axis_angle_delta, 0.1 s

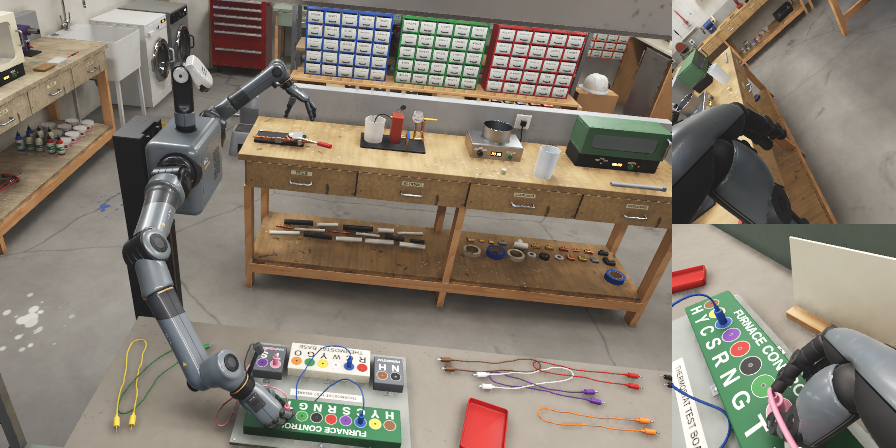R 496 -671 74, 37 53 -76, 64 -74 -20, 7, tips 16 30 123, 25 63 125, 6 44 71, -13 41 63. L 333 635 360, 0 0 -100, -100 0 0, 96, tips 17 13 122, 29 -106 123, 6 -107 125, -18 -107 121. Base. Camera 611 -1538 1185, -3 85 -53, 99 8 8

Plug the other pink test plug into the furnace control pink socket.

right position: 0.1 0.0 1.3; rotation: -0.60 -0.80 -0.01 2.0; gripper: 0.7; thumb: 0.1 -0.1 0.1; index: 0.0 0.0 0.0; middle: 0.0 0.0 0.3; ring: 0.0 -0.1 0.3
left position: 0.0 0.1 0.0; rotation: -0.74 -0.67 -0.03 0.1
base: 0.0 0.0 0.0
